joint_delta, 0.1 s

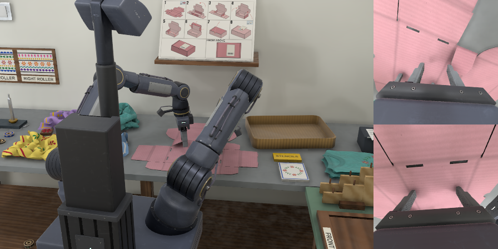R joints 14 39 16 89 -9 55 -90, 510 -170 17, -3 38 -93, -100 -8 0, 100. L joints -26 58 9 64 -23 67 -28, 538 -74 48, 1 -8 -100, 94 34 -2, 56. Torso joints 388. Base. Camera -1016 -443 801, 90 21 -39, 22 -98 -1

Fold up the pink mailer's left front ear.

R502510496507495484498501 L484432464616525453655500 T499 B500500500
